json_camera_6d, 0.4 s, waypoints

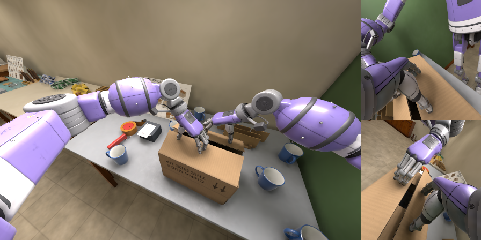R 157 69 511, 0 76 66, -89 -30 35, 90, tips 15 -5 124, 20 99 125, 5 99 126, -12 99 122. L 36 95 480, 0 76 66, -81 -38 44, 91, tips 14 7 125, 21 -100 126, 3 -99 126, -12 -100 121. Base. Head 7 41. Camera 1436, 0 -75 -66
{"right": {"position": [0.157, 0.069, 0.511], "rotation": [-0.463, 0.581, -0.670, -0.886, -0.304, 0.349], "gripper": 0.090, "thumb": [0.015, -0.005, 0.124], "index": [0.020, 0.099, 0.125], "middle": [0.005, 0.099, 0.126], "ring": [-0.012, 0.099, 0.122]}, "left": {"position": [0.036, 0.095, 0.480], "rotation": [-0.581, 0.535, -0.614, -0.814, -0.379, 0.441], "gripper": 0.091, "thumb": [0.014, 0.007, 0.125], "index": [0.021, -0.100, 0.126], "middle": [0.003, -0.099, 0.126], "ring": [-0.012, -0.100, 0.121]}, "base": [0.000, 0.000, 0.000], "head": [0.131, 0.720]}

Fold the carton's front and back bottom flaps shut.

{"right": {"position": [0.157, 0.009, 0.460], "rotation": [-0.530, 0.553, -0.643, -0.847, -0.376, 0.375], "gripper": 0.089, "thumb": [0.015, -0.005, 0.124], "index": [0.022, 0.099, 0.125], "middle": [0.004, 0.099, 0.125], "ring": [-0.013, 0.099, 0.122]}, "left": {"position": [0.035, 0.034, 0.427], "rotation": [-0.446, 0.598, -0.665, -0.894, -0.260, 0.366], "gripper": 0.064, "thumb": [0.015, -0.013, 0.127], "index": [0.021, -0.090, 0.128], "middle": [0.004, -0.095, 0.126], "ring": [-0.013, -0.099, 0.121]}, "base": [0.000, 0.000, 0.000], "head": [0.131, 0.720]}
